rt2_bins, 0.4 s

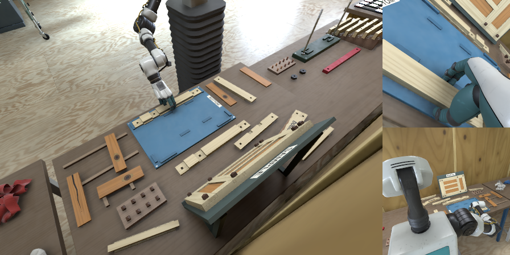R 466 -546 849, 6 0 -100, 100 1 6, 50, tips 15 14 124, 24 79 126, 5 79 125, -10 42 57, -22 41 52. Base. Camera 1144 -827 1560, -53 31 -79, 58 82 -6

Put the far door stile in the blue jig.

0 128 128 134 128 128 128 108 128 128 128 128 127 128 129 129 128 128 128 133 129 126 132 128 128 128
